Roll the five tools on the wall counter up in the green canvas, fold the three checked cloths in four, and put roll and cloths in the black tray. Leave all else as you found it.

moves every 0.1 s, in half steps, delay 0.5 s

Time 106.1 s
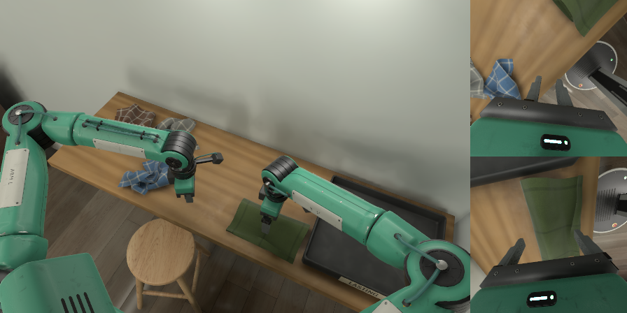C554 R526717360500600500457500410104e581634290 L466708372500600500507500400030e374649385

L501498497
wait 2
R502508499500500500496
R503520501500500500492
R503530501
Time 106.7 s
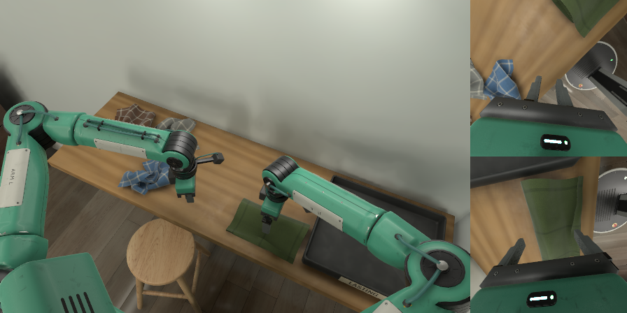C554 R526717360500600500457500410104e582634290 L467709372500600500507500400030e375649385

R501534502
R501534502
R500532500
R499526498
R499522498
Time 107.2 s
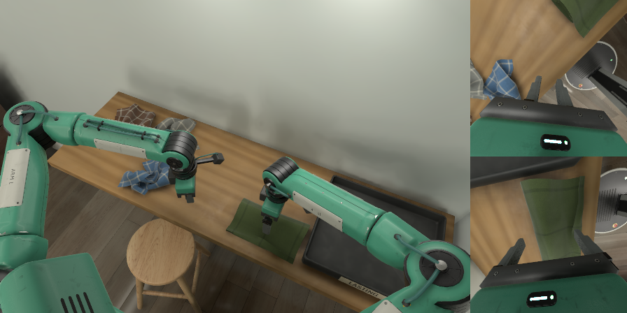C554 R527719360500600500457500410104e582635290 L467708372500600500507500400030e375649385

R499514498
R499510498
R499502498500500500497
R499500498500500500497
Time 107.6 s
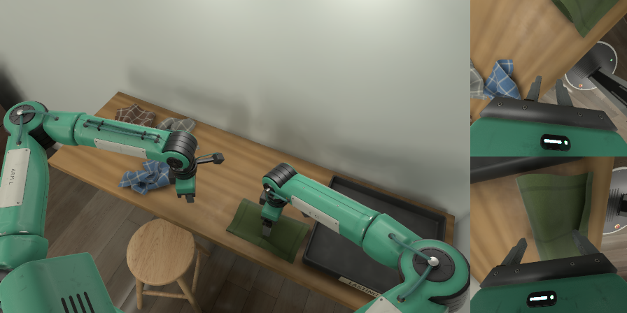C554 R527727361500600500457500410096e582640293 L467708372500600500507500400030e375649385

hold
hold
hold
hold
